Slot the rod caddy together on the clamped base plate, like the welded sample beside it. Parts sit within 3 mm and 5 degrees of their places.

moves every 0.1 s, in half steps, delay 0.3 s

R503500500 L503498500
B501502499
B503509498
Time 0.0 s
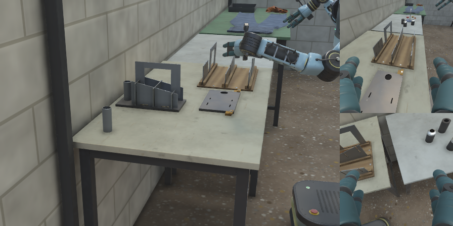C521 R668594855431568525545513588112t519434631i519566631m481566631r481434631e747614812 L573597681502532595600501497112t519566631i519434631m481434631r481566631e645599626

B506517495
B509526492
B513534490
B515541489
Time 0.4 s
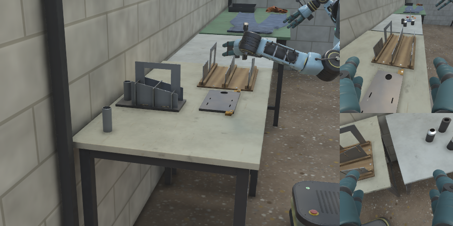C521 R668595854431568525545513588112t519434631i519566631m481566631r481434631e747614811 L572596680503532595600501497112t519566631i519434631m481434631r481566631e644599625

B517547487
B520553485
B522557483
L499502496 B523561482
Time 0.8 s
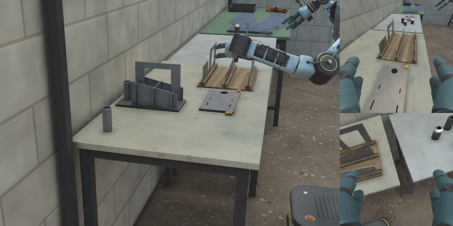C521 R663594840432568528548513587112t519434631i519566631m481566631r481434631e742614797 L561597669506532595600501494112t519566631i519434631m481434631r481566631e634599614

B523563482
B524564482
B524564481
B524564481
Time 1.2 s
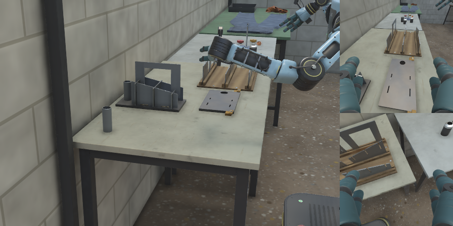C521 R655595819434568531553513584112t519434631i519566631m481566631r481434631e732614773 L545597654511532594599501488112t519566631i519434631m481434631r481566631e615599596

B523562482
B522558484
B520553485
B517548486
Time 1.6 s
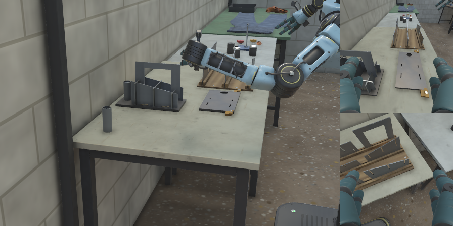C521 R645594797436568535557513581112t519434631i519566631m481566631r481434631e719614746 L525597638516532593598501483112t519566631i519434631m481434631r481566631e592599576

B515542488
B513535490
B510527492
B507518494
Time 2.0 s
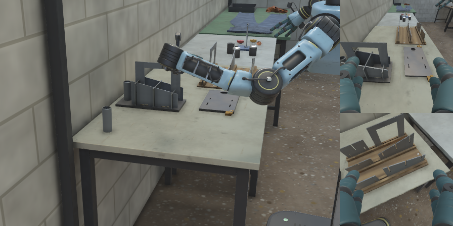C521 R636594779437568538561513578112t519434631i519566631m481566631r481434631e707615724 L509597626520532593598501478112t519566631i519434631m481434631r481566631e572599560

B504510497
hold
hold
hold
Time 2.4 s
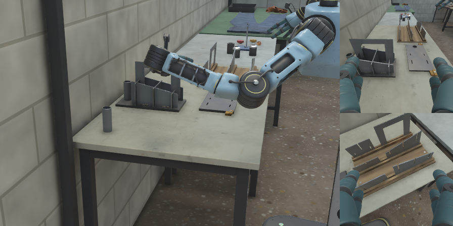C521 R631594770438568539563513577112t519434631i519566631m481566631r481434631e700615713 L501597621522532592597501476112t519566631i519434631m481434631r481566631e561599553

hold
hold
hold
R502498499
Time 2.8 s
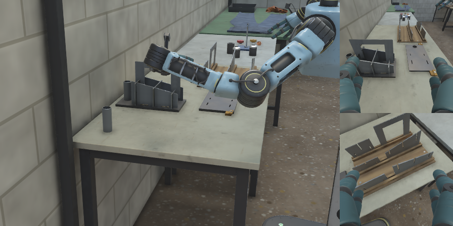C521 R632594771438568539563513577112t519434631i519566631m481566631r481434631e700615713 L501597621522532592597501476112t519566631i519434631m481434631r481566631e561599552

hold
hold
hold
R488500520500512497500t500511500i500490500m500490500r500510500 L479498494496488501500t500489500i500511500m500511500r500489500
R474500544499524496500t500512500i500488500m500488500r500512500 L457498489491474502500t500488500i500512500m500512500r500488500
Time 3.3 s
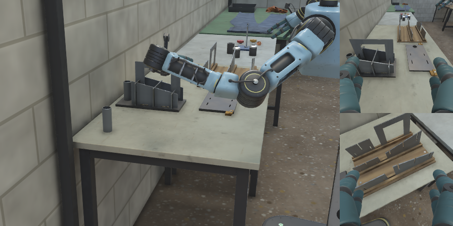C521 R631594771438568539563513577112t519434631i519566631m481566631r481434631e700614713 L501597621522532592597501476112t519566631i519434631m481434631r481566631e561599552

R463498562499536493500t500511500i500489500m500489500r500511500 L440498484486464501500t500489500i500511500m500511500r500489500
R459498567499540493500t500510499i500490499m500490499r500510499 L436498482486460501500t500489500i500511500m500511500r500489500
R461498566499542493500t500511500i500489500m500489500r500511500 L436496482484456500500t500489500i500511500m500511500r500489500
R463498562499544493500t500511500i500489500m500489500r500511500 L439496483484456500500t500489500i500511500m500511500r500489500
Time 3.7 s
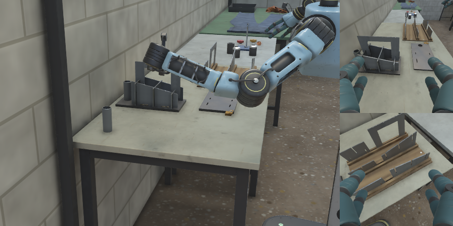C521 R629594776443570544570512571096t519444631i519557632m481557632r481443632e700613716 L496597620513535593599501485096t519556631i519443631m481443631r481557631e560598552

R464500560498544494500t500512500i500489500m500489500r500511500 L439496483483454498500t500489500i500511500m500511500r500489500
R465504558498544494500t500512500i500489500m500489500r500511500 L442496483483456498500t500489500i500511500m500511500r500489500
R466514556496544493500t500512500i500489500m500489500r500511500e471436568 L442496486485456497500t500496500i500511500m500511500r500489500
R469526551496544493500t500512500i500489500m500489500r500511500e471434560 L445496486485456497500t500495500i500504500m500504500r500496500
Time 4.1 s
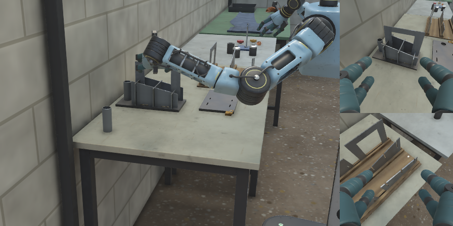C521 R622595788460573556586509550072t519457631i519545631m481545631r481455631e697604731 L484597617490544589599500511072t519543631i519455631m481455631r481545631e560596550

R472540544495544494500t500512500i500488500m500488500r500512500 L445498486485454494500i500504500m500504500r500496500
R476550537496544495500t500511500i500488500m500488500r500512500 L446500485486454493500t500493499i500507499m500507499r500493499
R481558531496544495500t500506500i500488500m500488500r500512500 L447506486486454493500t500499499i500501499m500501499r500499499
R485564526495542497500t500504500i500494500m500494500r500506500 L449512488486456493500i500501500m500501500r500499500
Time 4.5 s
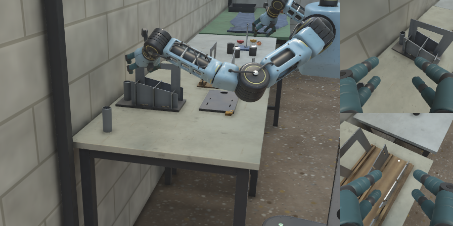C521 R616598798480576562597505525045t519472631i519533631m481533631r481467631e692593743 L472597614468553578593501538054t519535631i519465632m481465632r481535632e559593549

R491566520495540497500i500498499m500498499r500502499e462466529 L454518488488460492500t500502500
R497564515495536497500t500505499i500494498m500494498r500506498e453514515 L460520492490462490500
R498558510495532497500t500501500i500498500m500498500r500502500e447554502 L464528491490462490500
R495554504496528498500t500499500e446574490 L465536492490460490500
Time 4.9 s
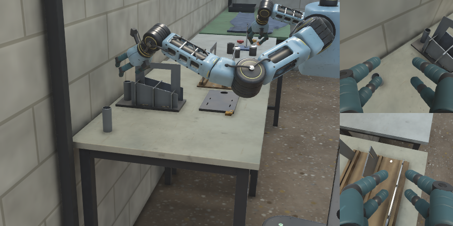C521 R612609804499579562600503498025t519480631i519521632m481521632r481479632e686584751 L462599612451561562579500561049t519533631i519467631m481467631r481533631e557590550

R494544499496520498500e454560488 L464544491491458489500
R496526498 L466550494491456486500
L472558494491456486500
L479564497491456486500
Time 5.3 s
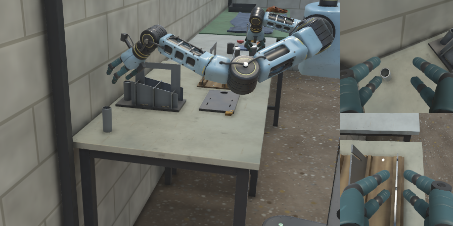C521 R612620806513581558597500477021t519482631i519519631m481519631r481481631e677590752 L454605610443568545562500578050t519533631i519467631m481467631r481533631e554589555

L486564496494460487500
L492558499495466488500
L496544498496474493500
hold
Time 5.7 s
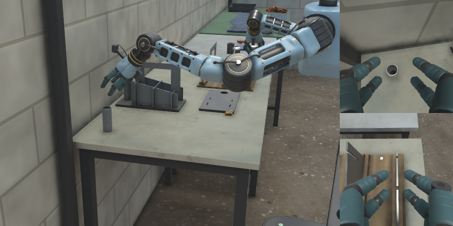C521 R611622806515581557597500475023t519481631i519520631m481520631r481480631e674594751 L449616609440575526539500592050t519533631i519467631m481467631r481533631e551589562

L503508497499494498500
hold
hold
hold
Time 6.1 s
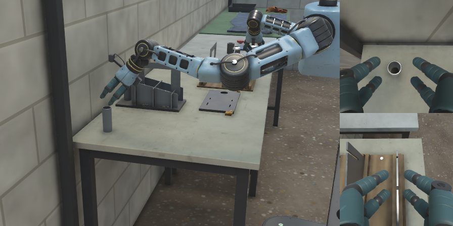C521 R611623806515581557597500475023t519481631i519520631m481520631r481480631e674594751 L448623609440579516525500597050t519533631i519467631m481467631r481533631e550590568

hold
hold
R505498496
L503498497
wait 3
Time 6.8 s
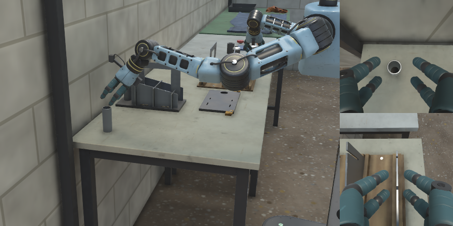C521 R611622806515581557597500475023t519481631i519520631m481520631r481480631e674594751 L448623609440579515525500597050t519533631i519467631m481467631r481533631e550590568

L501512494
L500524490i500501500m500501500r500499500
L501538492t500495500i500508499m500508499r500492499
L501542494t500497501i500503500m500503500r500497500
L502550499t500493499i500510498m500510498r500490498
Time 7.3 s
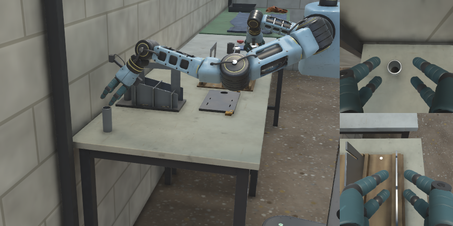C521 R612622806515581557597500475023t519481631i519520631m481520631r481480631e675594751 L448623608440579515525500597050t519533631i519467631m481467631r481533631e550590568

L503556497t500500501i500499500m500499500r500501500
L503552497t500501500i500498500m500498500r500502500
L503540497t500495501i500504501m500504501r500496501
L502524499t500487499i500511500m500511500r500489500
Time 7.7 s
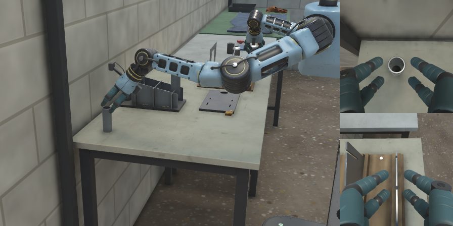C521 R612622806515581557597500475023t519481631i519520631m481520631r481480631e675594751 L448631608441579515525500597041t519529631i519472631m481472631r481528631e551593569

L502510499t500488500
L502502499t500496498i500507498m500507498r500493498
Lt500491496i500516494m500512495r500488495
Lt500485493i500525489m500519491r500481491
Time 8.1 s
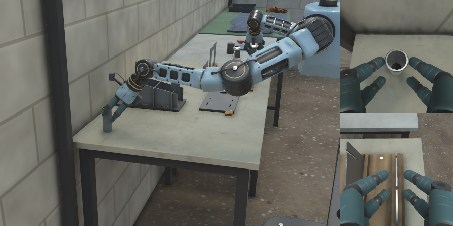C521 R612622806515581557597500475023t519481631i519520631m481520631r481480631e675594751 L448639607441579515525500597031t519524632i519476631m481476631r481524631e552595570

Lt500484494i500525490m500518492r500482492
Lt500482494i500526489m500514494r500486494
Lm500509496r500491496
hold
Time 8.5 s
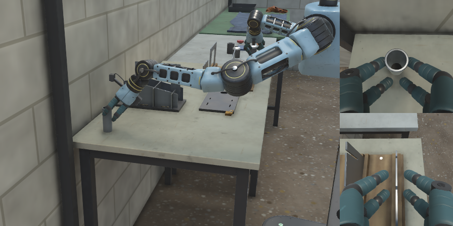C521 R612622806515581557597500475023t519481631i519520631m481520631r481480631e675594751 L448640608440579515525500597027t519522630i519479631m481490627r481510627e552595570

Li500527489
hold
L504494499
L518472503500502500500e501494479
L533448509500506500500
L564434518500510500500
L588434526500512500500
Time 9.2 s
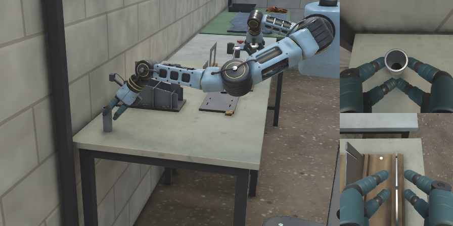C521 R612622806515581557597500475023t519481631i519520631m481520631r481480631e675594751 L448639608441579515525500597026t519521630i519478631m481494626r481506626e552595570

R503498497 L608450533500512500500
L616470537502514499500
L621486540502514499500
L621494540500514497500
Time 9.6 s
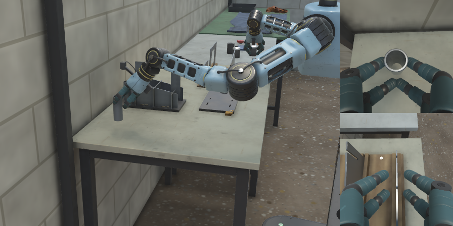C521 R612622806515581557597500475023t519481631i519520631m481520631r481480631e675594751 L460629611441579518530501595026t519521630i519478631m481494626r481506626e555595560

L622496542500514497500e528502459
L622498542500514497500e525500464
L622500545502516499500e521502472
L621500546500516500500e519506482
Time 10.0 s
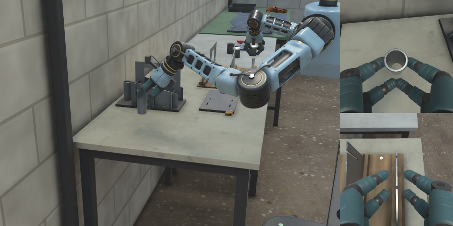C521 R612622806515581557597500475023t519481631i519520631m481520631r481480631e675594751 L481626618443579523538500593026t519521630i519478631m481494626r481506626e561597550

L619500547500518500500e515508490
L617498551500518497500e510512500
L616498552500518497500e506518508
L615498555500518497500e502522519
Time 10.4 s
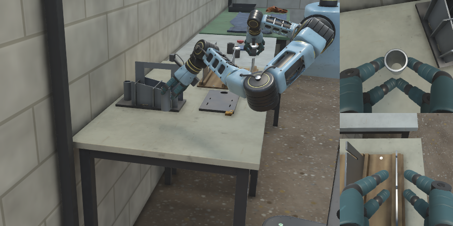C521 R612622806515581557597500475023t519481631i519520631m481520631r481480631e674594751 L503626627445578528546501589026t519521630i519478631m481494626r481506626e566598544

L614498559500520500500e500528528
L610498565500520500500e496534539
L607498570502522499500e494538552
L602498574502522499500e491540564
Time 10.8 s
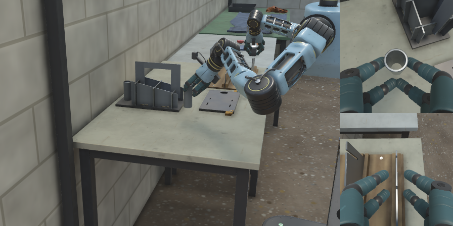C521 R612622806515581557597500475023t519481631i519520631m481520631r481480631e674594751 L523626636449579534556500583026t519521630i519478631m481494626r481506626e567601544

L596498579502524499500e490538576
L588498585500524500500e490536586
L579498593500526500500e491530596
L571498599500526500500t500484495i500528488e492524600
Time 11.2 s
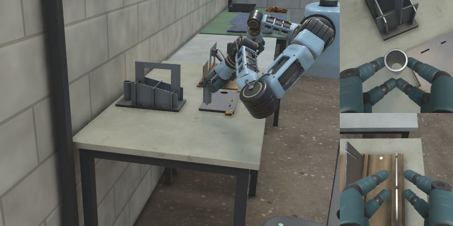C521 R612622806515581557597500475023t519481631i519520631m481520631r481480631e674594751 L542626650454579541566500575026t519521630i519478631m481494626r481506626e566607553

L562498607502528499500e493516602
L552498610502528499500e494508603
L540498615502526499500e496498602
L527496618503526500500e499490599
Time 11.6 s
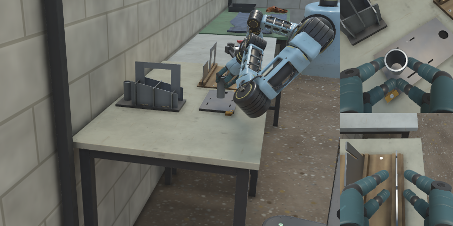C521 R612622806515581557597500475023t519481631i519520631m481520631r481480631e674594751 L557626667461579547577501564026t519521630i519478631m481494626r481506626e565613570

L517496621503526500500e502484597
L508498620503524500500e504480593
L503510614503522500500e507478585
L500524604503520500500e512480571
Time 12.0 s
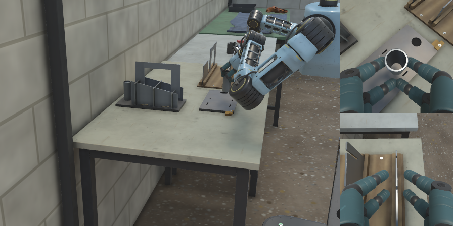C521 R612622806515581557597500475023t519481631i519520631m481520631r481480631e674594751 L564626689469579552586501550026t518521631i519479631m481494626r481506626e564613590

L499530578503516500500
L498524551504510499500
L498514523
hold
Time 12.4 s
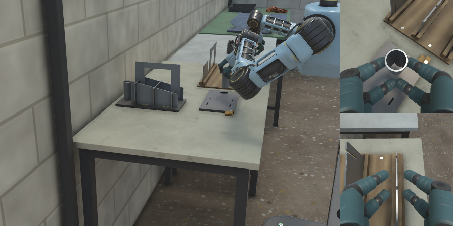C521 R612622806515581557597500475023t519481631i519520631m481520631r481480631e674594751 L565629710476579556592501538026t518521631i519479631m481494626r481506626e566609606

hold
hold
hold
hold
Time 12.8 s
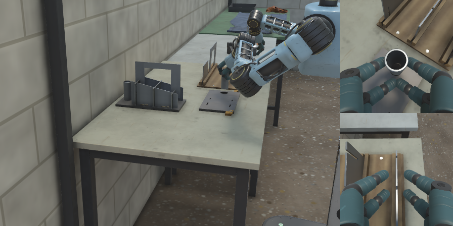C521 R612622806515581557597500475023t519481631i519520631m481520631r481480631e674594751 L565632715478579558594500535026t518521631i519479631m481494626r481506626e567609610

L500498497
hold
L499498496
hold
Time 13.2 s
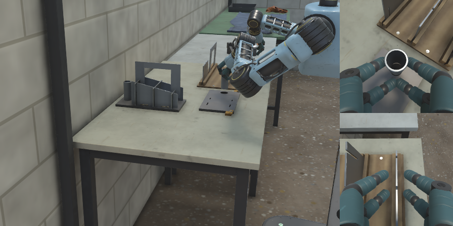C521 R612622806515581557597500475023t519481631i519520631m481520631r481480631e674594751 L565632715478579558594500535026t518521631i519479631m481494626r481506626e567609610

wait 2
L505506496501502507500
L509514495501502514500
L512520495503500516500
L512520495504500515500
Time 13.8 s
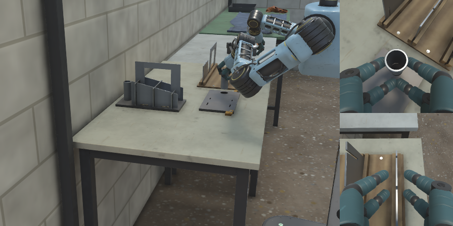C521 R612622806515581557597500475023t519481631i519520631m481520631r481480631e674594751 L564632715478579558594500535026t518521631i519479631m481494626r481506626e567609609

L509518495503500510500
L506512495
L505506496
L503504497
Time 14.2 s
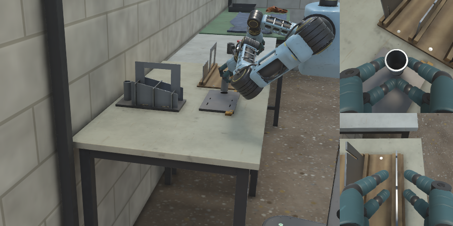C521 R612622806515581557597500475023t519481631i519520631m481520631r481480631e674594751 L566635715472576559593507535026t518521631i519479631m481494626r481506626e568611608

L503502497
L502500496499500496500
L497498497498500491500
L494498499497500487500
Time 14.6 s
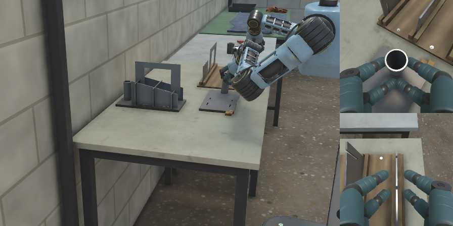C521 R612622806515581557597500475023t519481631i519520631m481520631r481480631e674594751 L566637714470575559593509535026t518521631i519479631m481494626r481506626e569612608

L490502500497500487500
L492504499498500488500
L494502499499500493500
hold
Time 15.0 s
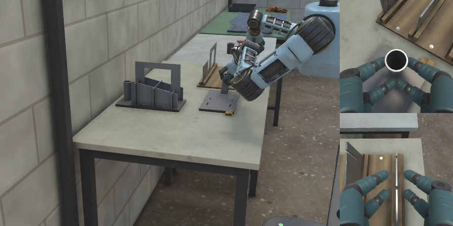C521 R612622806515581557597500475023t519481631i519520631m481520631r481480631e674594751 L566638714474577558594506535026t518521631i519479631m481494626r481506626e569611608

hold
L502498496
hold
R502502496t500501500i500499500m500499500r500501500 Lt500487496i500522491m500507497r500493497
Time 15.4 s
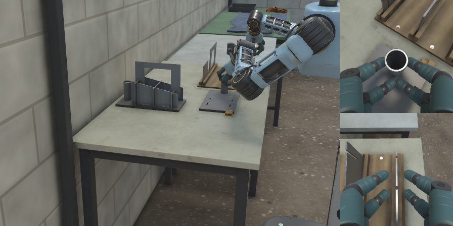C521 R612622806515581557597500475023t519481631i519520631m481520631r481480631e674594751 L565639715478579557594501535026t518521631i519479631m481494626r481506626e569611608

R502520496t500505498i500492497m500492497r500508497 Lt500496499i500508498m500502499r500498499
R502544496501502502500t500503500i500497500m500497500r500503500e496530485 L500494497t500501500i500499500m500499500r500501500
R502558496t500506498i500490497m500490497r500510497e496538480 L500468497t500503500i500497500m500497500r500503500e489486506
R502562496t500502501i500498501m500498501r500502501e496538480 L500438497t500505500i500495500m500495500r500505500e483476511
R502552496t500503501i500497501m500497501r500503501e497528484 L501410494503504500500t500513500i500487500m500481504r500519504e477470513
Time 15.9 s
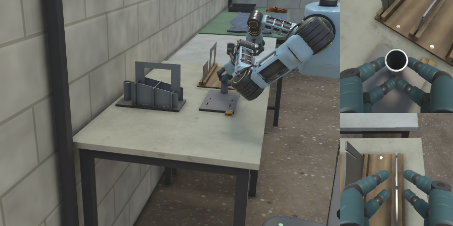C521 R612624806515581557597500475020t519482631i519518631m481518631r481482631e675594751 L565639715478579557594501535027t518522631i519478631m481494626r481506626e569611608

R502540496t500502501i500498501m500498501r500502501e497522487 L501396489503508500500t500510500i500490500m500479504r500521504e476468509
R502522496t500504501i500497501m500497501r500503501e494518489 L498388478504512502500t500505500i500494500m500481504r500519504e472468500
Rt500505500i500496500m500496500r500504500e492516491 L495388465507516502500m500488502r500512502e470470489
R500502497t500505500i500495500m500495500r500505500 L491394448507518502500e467476473
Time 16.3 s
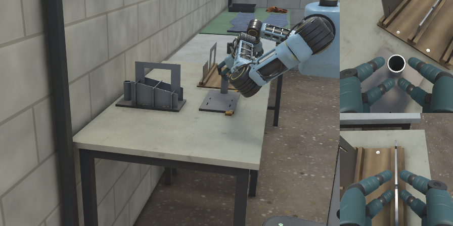C521 R612635806515581557597500474010t519486631i519512630m481512630r481488630e674601747 L565630715478579558594501534039t518528631i519473631m481488627r481512627e566608609

R500498497t500506500i500495500m500495500r500505500 L490402431508518501500e467482457
Rt500505498i500494497m500493497r500506497 L484422412508520501500m500498500r500502500
Rt500514492i500479488m500479488r500521488 L483444397508520501500
Rt500523485i500467476m500467476r500533477 L480468387508520501500
